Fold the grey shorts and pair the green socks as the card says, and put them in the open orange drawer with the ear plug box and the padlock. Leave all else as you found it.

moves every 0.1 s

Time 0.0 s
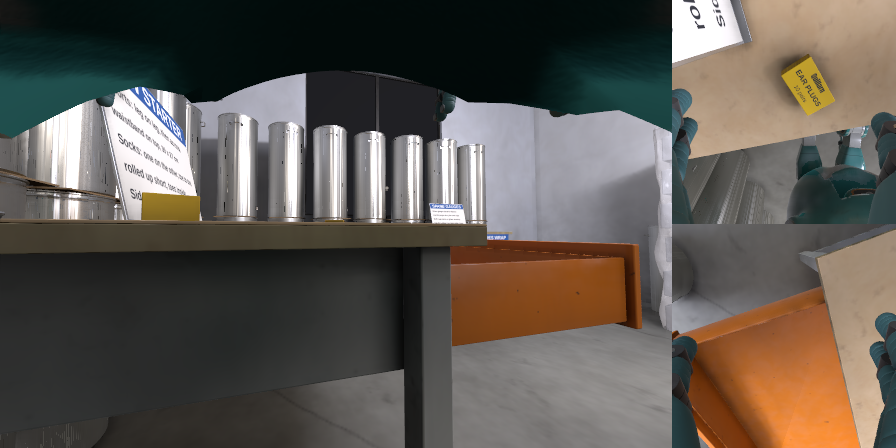C498 R553459333500600501400500501126t500425646i512574647m488574647e606431289 L442456330499600500600501498126t500575645i512426647m488426647e390433289 E501498

hold
R500499500 L500499500
R500495499e500499501 L500495499e500496499
R500490499e500496502 L500490499e500490498
R500486499e499491502 L500486499e501486498
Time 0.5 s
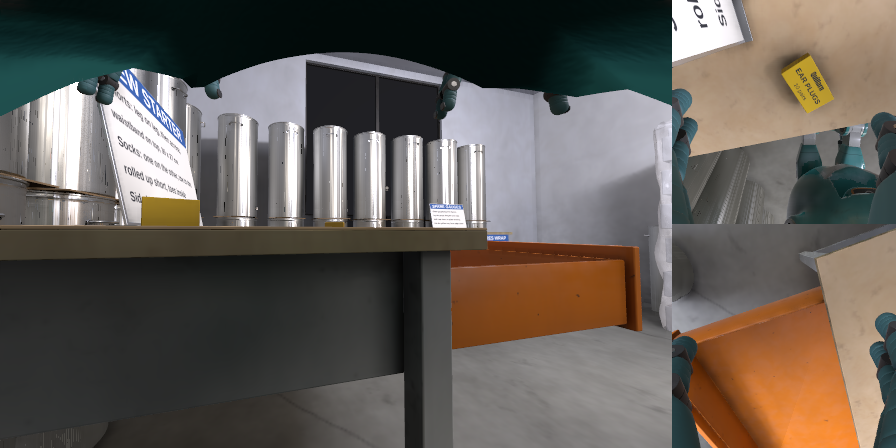C498 R553459333500600501400500501126t500425646i512574647m488574647e606432289 L442456330499600500600501498126t500575645i512426647m488426647e391432289 E501498

R500483500e499487500 L500483499e501483497
R500480500501500500500e498484500 L500480500e502481497
R500476500e497482500 L500476500501500500500e503479497
R500476500e496482500 L500477500e503480498
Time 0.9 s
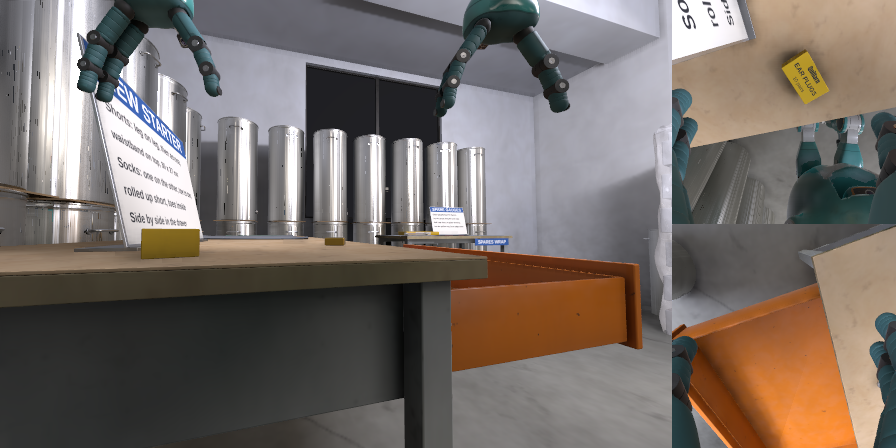C498 R553458333500600501400500501126t500425646i512574647m488574647e605433290 L442455329499600500600501498126t500575645i512426647m488426647e392432288 E501498

R500479500e497483500 L500479500e502480498
R500480500e498482499 L500480500e502479498
R500480500e498481499 L500480500e502479497
R500480500e498481499 L500480500e502479497
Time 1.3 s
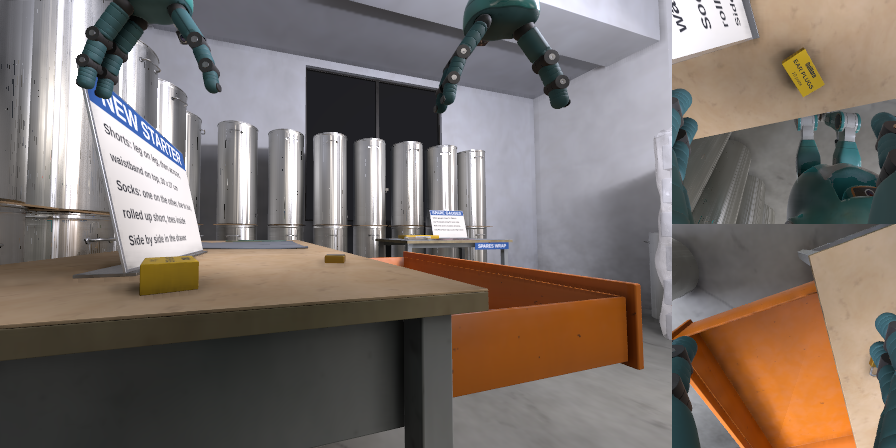C498 R553457332500600501400500501126t500425646i512574647m488574647e604434289 L442454329499600501600501498126t500575645i512426647m488426647e393432287 E501498

R500479500e498481499 L500479500e502479498
R500478500e498480499 L500478500e502479498
R500478500e498479498 L500478500e502478497
R500478500e497479498 L500478500e502478497
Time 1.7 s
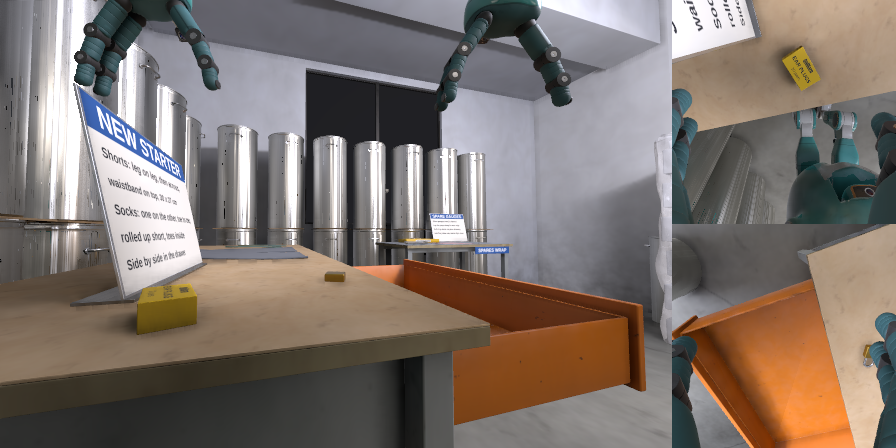C498 R553456332500600501400500501126t500425646i512574647m488574647e603434288 L442453329499600501600501498126t500575645i512426647m488426647e393431285 E501498

R500479500e498480498 L500479500e502479498
R500479500e498479498 L500479500e502479498
R500477500e498477497 L500478500e502478497
R500476500e497476497 L500476500e502477497
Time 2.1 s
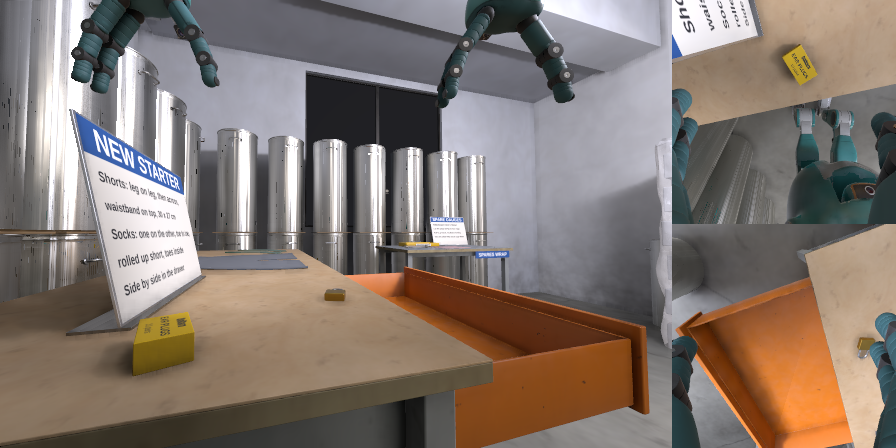C498 R553456331500600501400500501126t500425646i512574647m488574647e602434286 L442453328499600501600501498126t500575645i512426647m488426647e394431283 E501498

R500477499e498477497 L500476500e502477497
R500477499501500500500e498477496 L500477500501500500500e502477497
R500479500e498479497 L500479499e501480497
R500479500e498479497 L500479499e501480497
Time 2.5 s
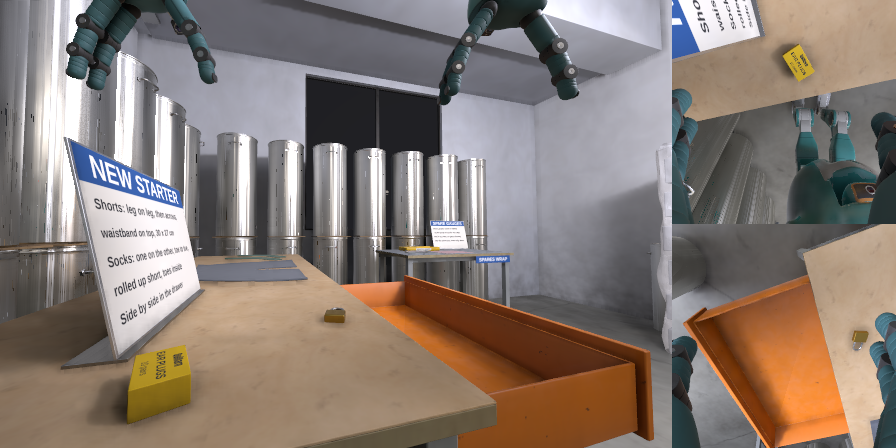C498 R553456329500600502400500501126t500425646i512574647m488574647e601434283 L442453326499600502600501498126t500575645i512426647m488426647e395431281 E501498

R500477499e497477496 L500477499e502477496
R500477499e497476495 L500478499e503477496
R500479499e497477494 L500480499e502480496
R500480500e497477494 L500480500e503480496
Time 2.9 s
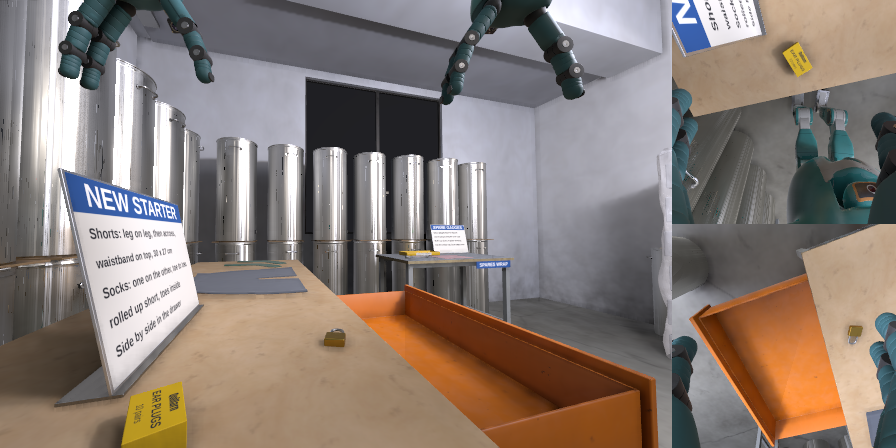C498 R553456328500600502400500501126t500425646i512574647m488574647e600434280 L442454324499600501600501498126t500575645i512426647m488426647e396432278 E501498

R500481500e496477493 L500480500e503480496
R500481500e496477492 L500480500e504480495
R500481500e495477491 L500481500e505480494
R500482500e493478491 L500483500e505481493
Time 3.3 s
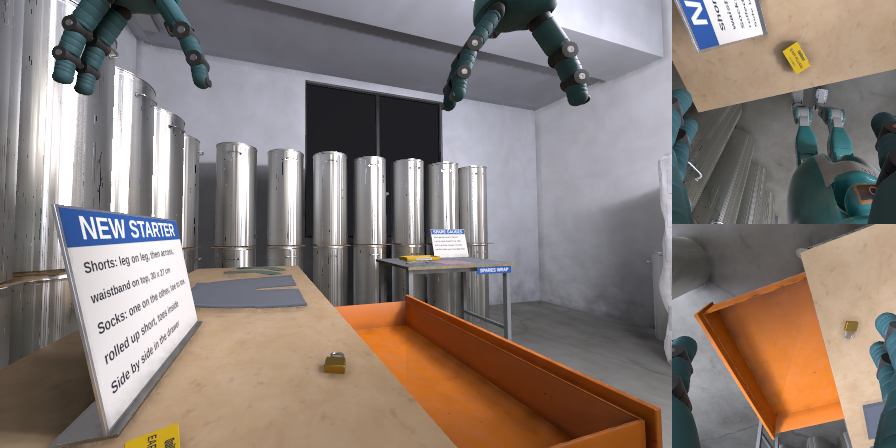C498 R553460326500600502400500501126t500425646i512574647m488574647e598436275 L442457323499600502600501498126t500575645i512426647m488426647e398434274 E501498

R500486501e492480491 L500487501e506483493
R499492502e492484491 L500492502e507485493
R500497503499500500500e493490495 L500496503499500500500e507491494
R501503503 L500503504
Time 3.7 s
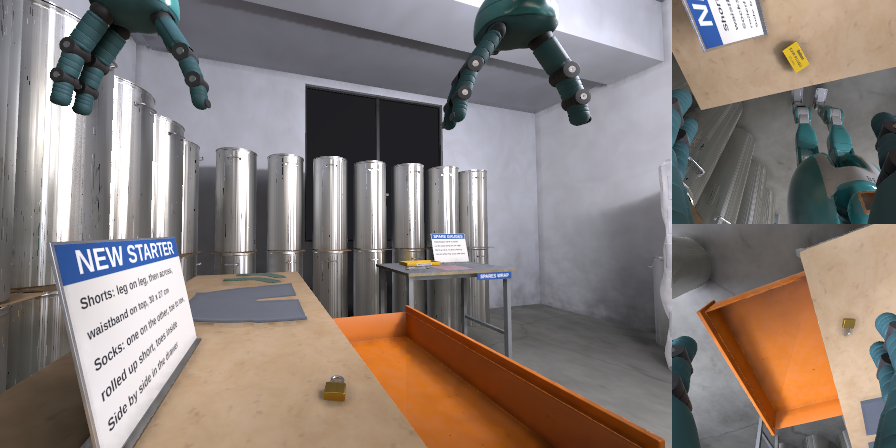C498 R553466326500600502400500501126t500425646i512574647m488574647e594440271 L442463323499600501600501498126t500575645i512426647m488426647e401439271 E501498

R500504503499500500500 L500504503499500500500
R500498501
hold
hold
